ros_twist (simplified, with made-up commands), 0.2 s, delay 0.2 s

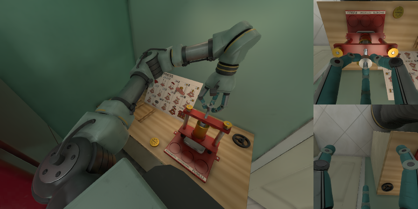R 399 -289 190, 0 0 -100, 37 93 0, 142, tips 0 -82 147, 71 41 147, -71 41 147. L 487 126 306, -1 0 -100, -56 83 0, 23, tips 0 19 146, 18 -10 146, -17 -10 146. Base. Head 44 39. Camera 88 57 594, 56 53 -64, 69 -72 0

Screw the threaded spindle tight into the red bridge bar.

right_twist: {linear: {x: 0.000, y: 0.000, z: 0.000}, angular: {x: 0.00, y: 0.00, z: 0.00}}
right_gripper: {position: 0.142}
right_thumb: {thumb_x: 0.000, thumb_y: 0.000, thumb_z: 0.000}
right_index: {index_x: 0.000, index_y: 0.000, index_z: 0.000}
right_middle: {middle_x: 0.000, middle_y: 0.000, middle_z: 0.000}
left_twist: {linear: {x: 0.007, y: -0.001, z: -0.005}, angular: {x: 0.00, y: 0.00, z: -1.81}}
left_gripper: {position: 0.009}
left_thumb: {thumb_x: 0.000, thumb_y: 0.000, thumb_z: 0.000}
left_index: {index_x: 0.000, index_y: 0.000, index_z: 0.000}
left_middle: {middle_x: 0.000, middle_y: 0.000, middle_z: 0.000}
cmd_vel: {linear: {x: 0.000, y: 0.000}, angular: {z: 0.00}}
head: {pan: 0.00, tilt: 0.00}
